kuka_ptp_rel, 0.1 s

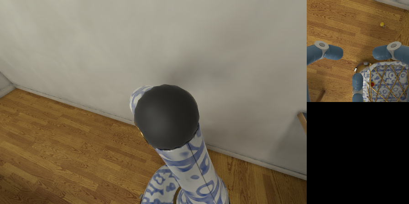R joints -69 23 -37 127 8 19 152, 425 208 714, 32 0 -95, -52 -84 -17, 48, tips 0 -32 133, 27 16 133, -28 16 133. Torso joints 334. Base. Head 2 48. Camera 19 154 1357, 67 2 -74, 4 -100 0

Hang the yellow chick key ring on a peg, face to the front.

PTP_REL {A1 0.07, A2 0.01, A3 0.11, A4 0.01, A5 -0.10, A6 -0.03, A7 0.13}
GRIP(48.1)
SET_torso({t1 -9.1})
